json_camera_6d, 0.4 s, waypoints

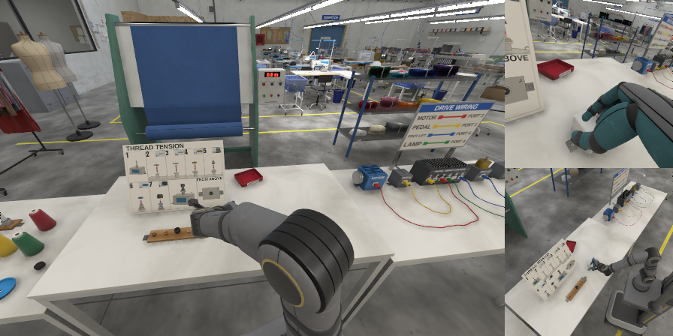R -98 165 687, -28 44 86, 78 -42 47, 9, tips 13 23 104, 14 54 104, 5 37 62. Base. Camera 636, 0 -82 -57
{"arm": {"position": [-0.098, 0.165, 0.687], "rotation": [-0.560, -0.798, 0.224, 0.781, -0.418, 0.465], "gripper": 0.009, "thumb": [0.013, 0.023, 0.104], "index": [0.014, 0.054, 0.104], "middle": [0.005, 0.037, 0.062]}, "base": [0.000, 0.000, 0.000]}

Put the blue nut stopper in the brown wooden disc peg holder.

{"arm": {"position": [-0.024, 0.149, 0.689], "rotation": [-0.306, -0.947, 0.097, 0.906, -0.259, 0.336], "gripper": 0.015, "thumb": [0.012, 0.020, 0.105], "index": [0.012, 0.059, 0.105], "middle": [0.005, 0.036, 0.062]}, "base": [0.000, 0.000, 0.000]}
